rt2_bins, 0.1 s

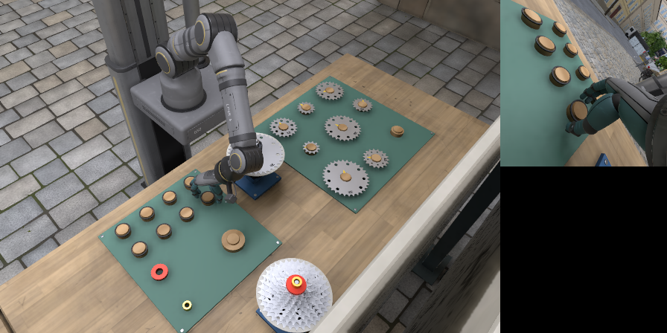R 396 -190 21, -1 -1 -100, -91 -42 1, 51, tips 13 7 105, 18 70 105, 3 71 105. Base. Camera 915 -550 892, -45 46 -77, 70 71 1

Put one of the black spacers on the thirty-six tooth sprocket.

0 128 128 128 128 128 128 95 128 129 128 128 127 128 128 127 128 128 128 128
